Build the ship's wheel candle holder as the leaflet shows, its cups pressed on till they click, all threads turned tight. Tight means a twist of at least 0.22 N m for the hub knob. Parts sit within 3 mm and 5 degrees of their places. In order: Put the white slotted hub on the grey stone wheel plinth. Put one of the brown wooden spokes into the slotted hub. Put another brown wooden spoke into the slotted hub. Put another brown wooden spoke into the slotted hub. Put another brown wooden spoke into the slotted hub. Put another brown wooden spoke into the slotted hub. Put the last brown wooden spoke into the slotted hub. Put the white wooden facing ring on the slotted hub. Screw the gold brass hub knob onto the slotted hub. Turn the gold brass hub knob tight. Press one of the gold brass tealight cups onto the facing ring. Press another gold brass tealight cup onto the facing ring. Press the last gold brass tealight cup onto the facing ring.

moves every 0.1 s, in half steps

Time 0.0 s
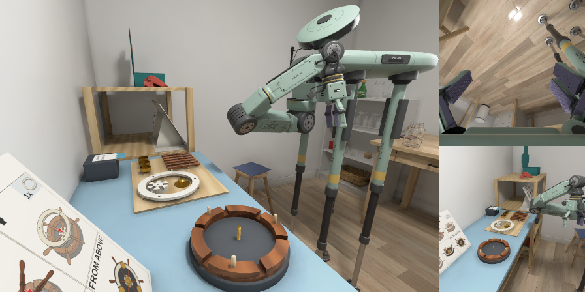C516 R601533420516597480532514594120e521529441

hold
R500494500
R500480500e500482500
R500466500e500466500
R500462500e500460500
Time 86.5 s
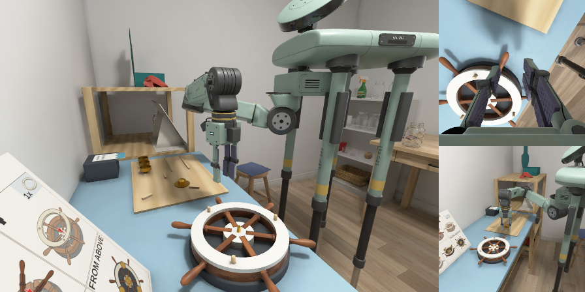C516 R500558382500600499570500572037e473513464

R412502586502462500500e525500614
R411500588502462502500e532498609
R411502588500462502500e537500600
R412506586500462502500e538506588
R416512582502464500500e536506576
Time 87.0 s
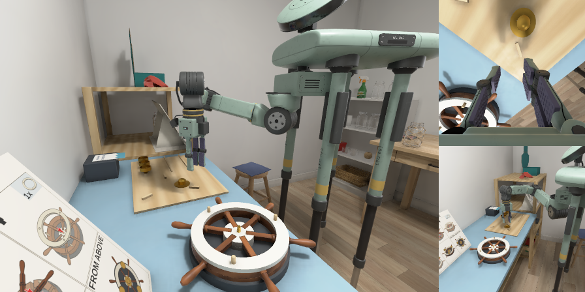C516 R477559405500600499542501591037e482514492

R425522572502468500500e534500562
R439536558502474502500e526508547
R459546540500482502500e516522532
R479546521500490502500
R491538507
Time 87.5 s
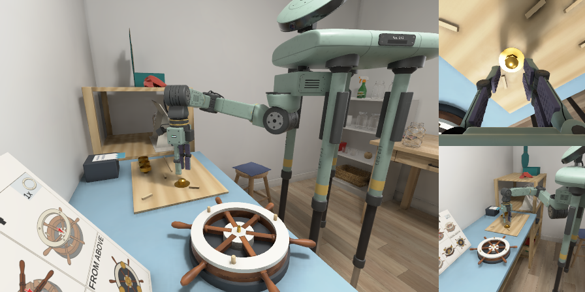C516 R466569416500600500525500597037e487518503

R500524500
hold
hold
hold
R500502500500492500500
R500504500500486500500
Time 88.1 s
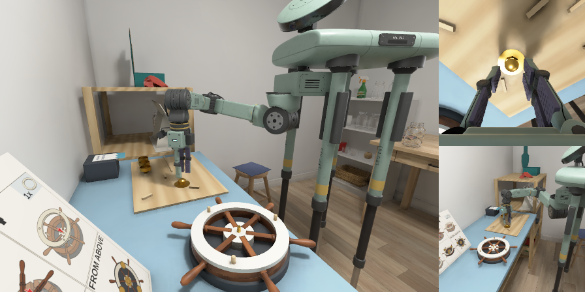C516 R466571416500600500524500597038e487520503

R500506500500480500500
R500506500500480500500
R500506500500478500500
R500508500500478500500
R500516500500482500500e500504500
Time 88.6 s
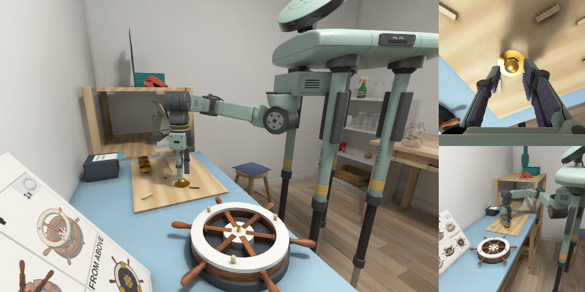C516 R466573416500600500506500600037e487522503

R500524500500488500500
R500528500
R500526500
R500516500
hold
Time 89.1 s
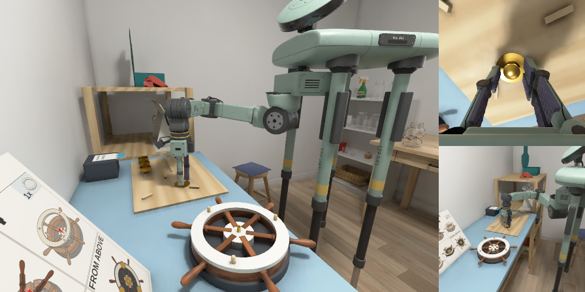C516 R466579416500600500500500600037e487525503

hold
R500500500500500500480
hold
hold
hold
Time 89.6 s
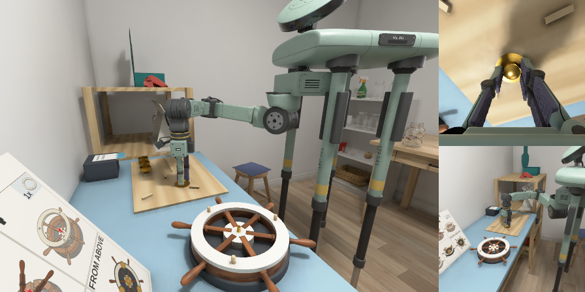C516 R466579416500600500500500600028e487525503

hold
hold
hold
hold
R500484500
R500464498
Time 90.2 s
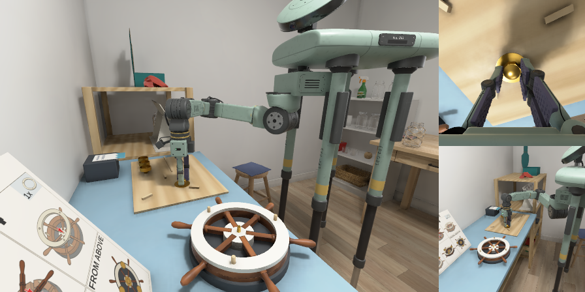C516 R466578416500600500500500600027e487525503

R503438492500496500500
R514420480500488500500e491458477
R532424449500468500500e478456452
R552436417500450500500e464462426
R563460397502440500500e455474405
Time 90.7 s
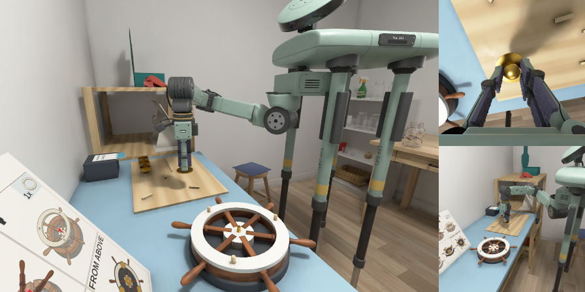C516 R472561406500600500480500598027e483516494

R566476391500436500500e456486395
R570488388500432498500e459496388
R570492388500432498500e467498383
R570494388500434500500e476494376
R570496388498432500500e484498377
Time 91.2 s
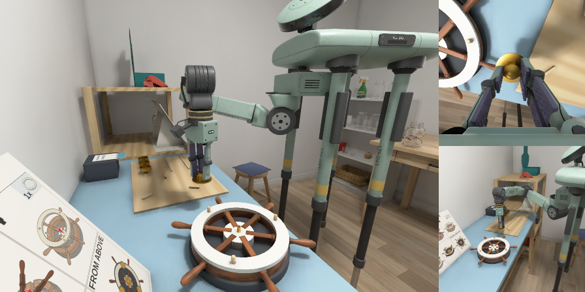C516 R489557378500600501429499571027e473513465

R570496388498432500500e493500372
R566498391498434500500e502506375
R565504393498438500500e510506378
R556514406498444500500e515508397
R545526428498456498500e514514422
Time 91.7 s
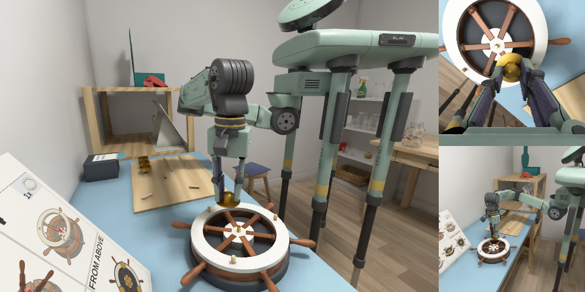C516 R506558350500600501402499521027e474514433

R532536449498470500500e509520448
R517538474498484500500e505520473
R505530491
R498516500
hold
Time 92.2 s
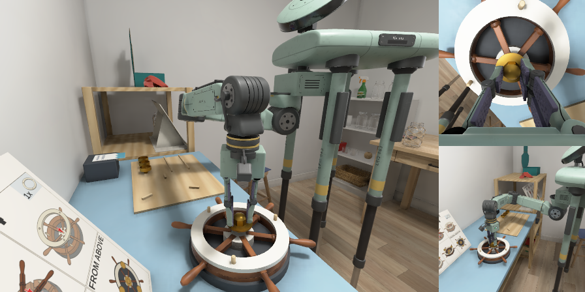C516 R510566343500600500400500507027e475518426

hold
R500500500
hold
R500504502
R500508502
R500512502
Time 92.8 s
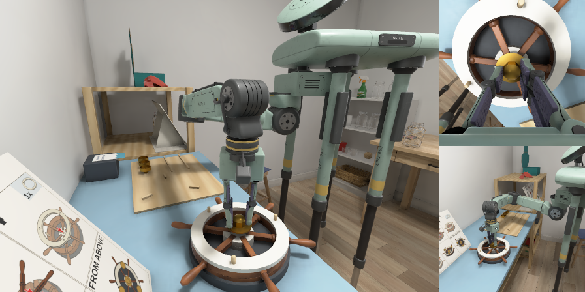C516 R510567344500600500400500507027e475518426

R500512500
R500512500
R500512500
R500508500
hold
hold
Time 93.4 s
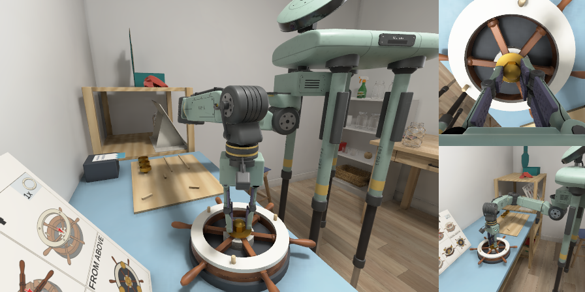C516 R510570344500600500400500507027e475520426

R500504500500544500500e500492502
R500504500500588500500
R500504500500614500500e502482502
R500502500500614500500
R498502500500614500500e502480504
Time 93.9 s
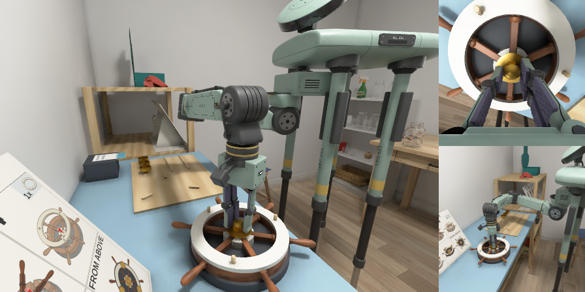C516 R510570343500600500428500569027e475517426

R498502500500614500500
R498502502500616500500e503476506
R498502502500614500500
R498502502500614500500e503478506
R498502502500614500500
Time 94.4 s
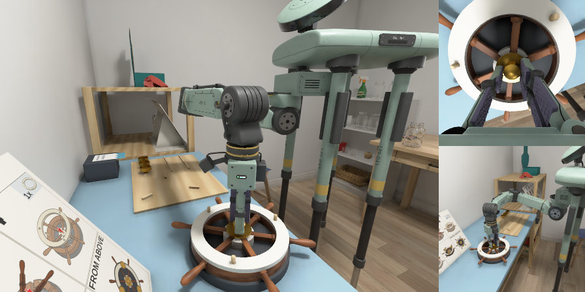C516 R511570343500600500520500598027e476512427

R498502502500614500500e505474505
R498502502500614500500
R499502504500616500500e507472505
R499502504500614500500
R499502504500616500500e508470503
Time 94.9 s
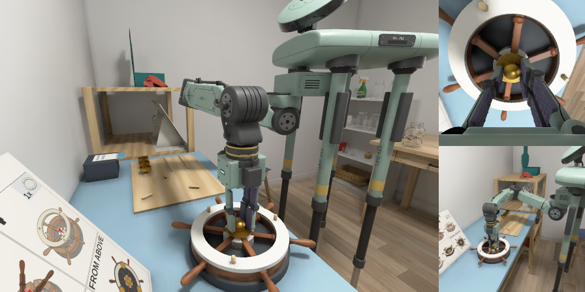C516 R510570343500600499593500536027e478506428

R499502504500616500500
R499502504502614500500e502496498
R501502504502616500500
R501502504500616500500
R501502504500616500500e498504500
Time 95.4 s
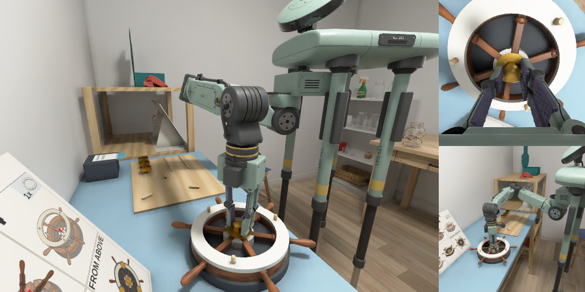C516 R510570343499600499580500440027e479502428

R501502504500614498500
R501502504500614498500
R501502504500612498500e498506502
R501502504500614500500
R502502504500614498500
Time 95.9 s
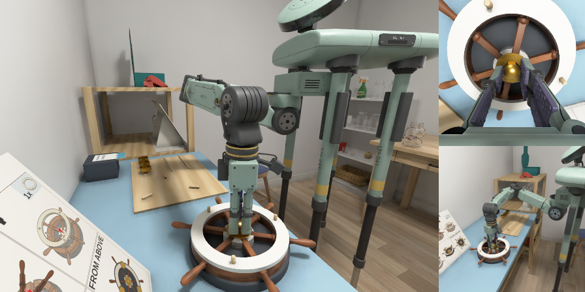C516 R510570343499600500492500400027e478503428

R502502502500608498500
R502502502500578500500
R500502502500544500500
R500500502500516500500
hold
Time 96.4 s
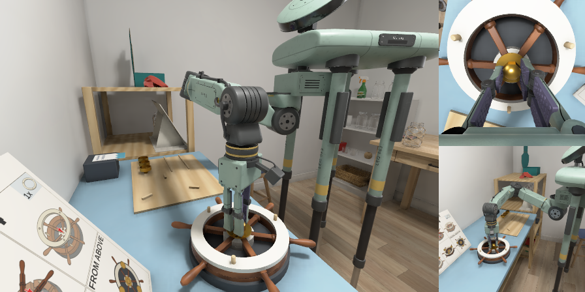C516 R510570343500600500439500421027e479501428

hold
R502502502500500500510
hold
hold
hold
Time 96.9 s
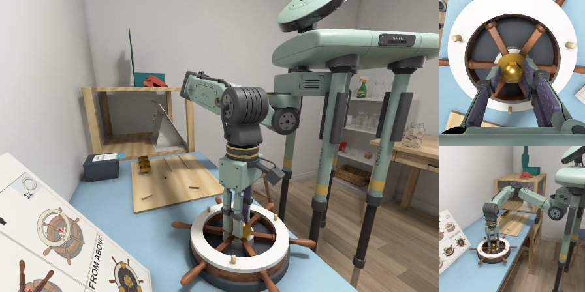C516 R510570344500600500438500421037e479501428

R500500500500498500500
R498498498500484500500e502498498
R498498498500464500500
R500498498500430500500
R500500500500402500500e492524499
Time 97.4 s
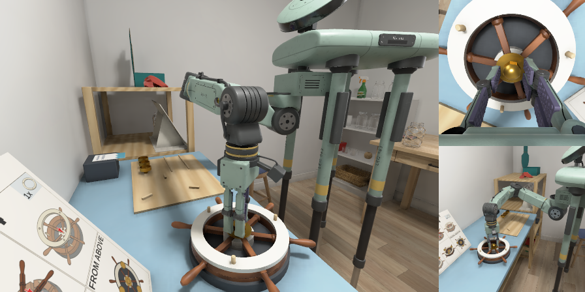C516 R510570343500600500460500408037e479502428

R500500500502384500500
R500500500502384500500e493526495
R500500500500380500500
R500502500500382500500e494524499
R500500500500382500500
